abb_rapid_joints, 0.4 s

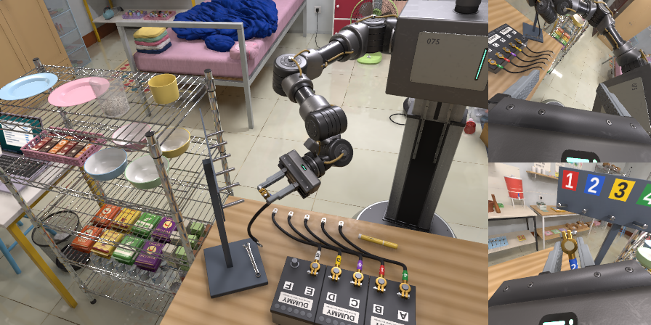R joints 90 28 -98 82 -49 -81 -56, 784 -317 387, 85 -51 -11, -44 -81 38, 28. L joints 85 53 -33 138 -64 27 -40, 374 131 538, 10 -86 -50, -88 -31 36, 110. Torso joints 785. Camera 1322 -11 1001, -64 -43 -64, -48 87 -11
T_ROB_R: MoveAbsJ [90.3,27.8,-98.3,81.5,-49.0,-80.7,-55.7], vmax, fine, tool0;
T_ROB_R: g_MoveTo 28.1;
T_ROB_L: MoveAbsJ [84.7,52.8,-32.7,137.9,-63.8,26.7,-40.4], vmax, fine, tool0;
T_ROB_L: g_MoveTo 110.0;
Set_torso [784.7];

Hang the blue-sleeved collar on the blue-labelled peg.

T_ROB_R: MoveAbsJ [95.0,24.7,-107.7,78.1,-44.2,-89.0,-53.1], vmax, fine, tool0;
T_ROB_R: g_MoveTo 0.0;
